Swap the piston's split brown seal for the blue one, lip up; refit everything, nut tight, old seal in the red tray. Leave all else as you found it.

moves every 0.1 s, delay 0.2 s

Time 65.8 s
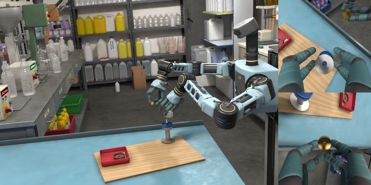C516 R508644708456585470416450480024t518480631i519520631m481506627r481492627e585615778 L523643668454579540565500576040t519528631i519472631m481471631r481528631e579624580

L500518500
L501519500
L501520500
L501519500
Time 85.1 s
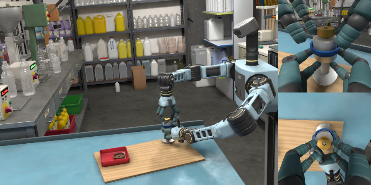C516 R527656664500600501587500550035t519474631i519526631m481525631r481475631e572610726 L525673666450518585586500551045t519532630i519471631m481485631r481519630e594628566

R506499512500428499500
R504499512500427499500
R502499513499427500500
R500499512499427500500
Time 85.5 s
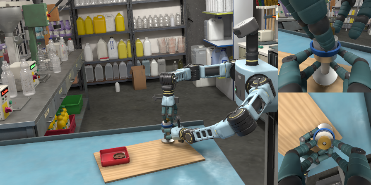C516 R529656667500600501522499598035t519474631i519526631m481525631r481475631e571610730 L525673666450518585586500551045t519532630i519471631m481485631r481519630e594628566

R497499512500427500500
R495499510500427500500
R493500509500427500500
R492500507500427500500
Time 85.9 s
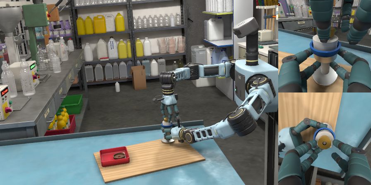C516 R528656670500600500442500581035t519474631i519526631m481525631r481475631e571610733 L525673666450518585586500551045t519532630i519471631m481485631r481519630e594628566

R491500505500427500500
R490499502500427500500
R490499500500427500500
R491499498500427500500
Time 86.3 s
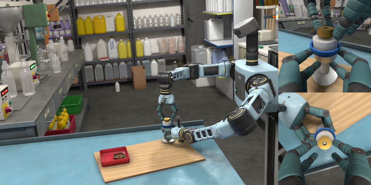C516 R525656672500600500401500512035t519474631i519526631m481525631r481475631e571609733 L525673666450518585586500551045t519532630i519471631m481485631r481519630e594628566

R493500497500439500500
R496499499500462500500
R499499500500482500500
hold
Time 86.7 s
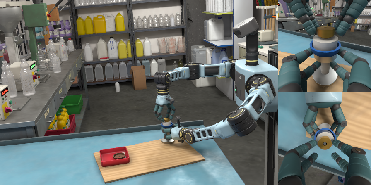C516 R522656671500600500420500439035t519474631i519526631m481525631r481475631e571608729 L525673666450518585586500551045t519532630i519471631m481485631r481519630e594628566

hold
hold
R502499501500509501500 Lt500471491i500544476m500539474r500460476
R503499502499517501500t500505500i500494500m500495500r500506500 Lt500464486i500552466m500546463r500453465
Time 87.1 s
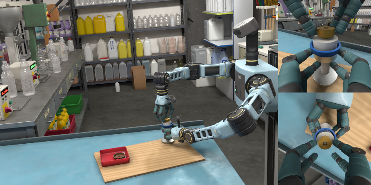C516 R521656671501600500427501432035t519474631i519526631m481525631r481475631e572608729 L525673666450518585586500551045t519532630i519471631m481485631r481519630e594628566

R503499502499516501500i500490500 Lt500463485i500553464m500547461r500452463
Rt500505500i500495500m500494500r500506500 Lt500463484i500553463m500547460
R502499501500504500500t500500499i500501500m500494500r500506500 Lr500452462
R502500501500505500500t500507498i500489497m500490497r500510497
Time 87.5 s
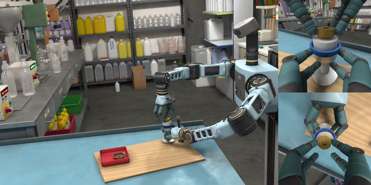C516 R522656671500600500417499444028t519478631i519522631m481522631r481479631e571608730 L525673666450518585586500551044t519532630i519472631m481485631r481518630e594628566

R505500502500523500500t500522491i500467484m500470485r500530485
R508500503500544500500t500534482i500452467m500458468r500542468e499504505
R511499503500560500500t500536478i500450460m500461466r500539466e500507508
R512499502499568500500t500535479i500450461m500467471r500533471e499505508
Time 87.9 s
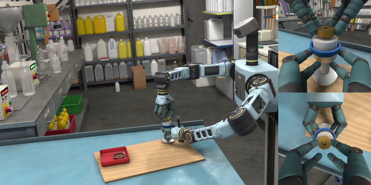C516 R522656671500600500410500457024t518480630i519520631m481506626r481495626e571609731 L524673666450518584586500551044t519532630i519471631m481485631r481518630e594628566

R513499500499570500500t500534480m500468472r500533472e499504506
R512499498499571500500m500468473
R511499496499571500500t501534481i500451462
R510499494499571499500 L502499501500499501500
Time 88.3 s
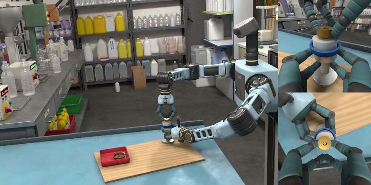C516 R526656672499600500405499531022t518481630i519520631m481505626r481496626e571610734 L524673666450518585586500551044t519532630i519471631m481485631r481518630e594628566

R508499492499572499500t501533481r500532473
R506499490499572499500
R504499490499572500500
R502499490500571500500
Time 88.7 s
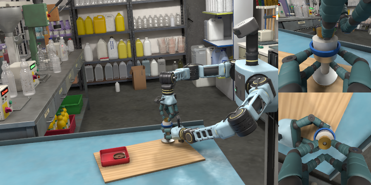C516 R528656669499600500457500590022t519481630i519520631m481505626r481496626e571611733 L524673666449518584586501552044t519531630i519471631m481485631r481518630e594629566

R500499490500571500500
R498499491499569500500
R497499493499559500500
R497499495499548501500 L501499501501499500500
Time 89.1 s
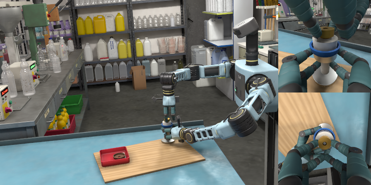C516 R529656666500600500536500593022t519481630i519520631m481505626r481496626e571610728 L525673666449518584586501552044t519531630i519471631m481485631r481518630e594629566

R497499497500539501500
R497499498500535501500
R497499498500533500500
R497499499499533500500
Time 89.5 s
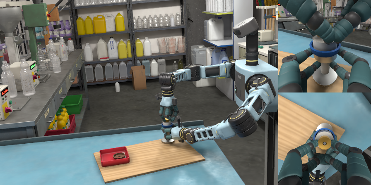C516 R527656664500600500580500560022t519481630i519519631m481505626r481496626e572610725 L525673666449518584585500552044t519532630i519471631m481485631r481518630e595629566

R497498499499533500500
R496499500499533501500
R496499500500533501500
R497499501500533501500
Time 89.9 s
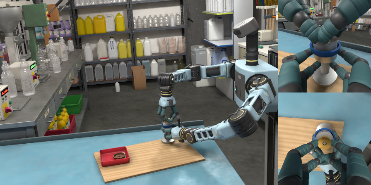C516 R526656663500600500597500526022t519481630i519519631m481505626r481496626e572610723 L525673666449518584585500552044t519532630i519471631m481485631r481518630e595629566

R497499501500533500500
R496499502500533500500
R496499502500532500500
R497499503500532500500
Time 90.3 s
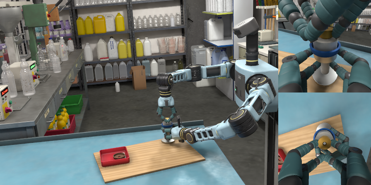C516 R524656663500600500599500488022t519481630i519519631m481505626r481496626e573610722 L525673666449518584585500552044t519532630i519471631m481485631r481518630e595629566

R497498503500533501500t499533482i501452462m500468474
R497498504500533501500
R498499504500533501500
R498499504500533500500
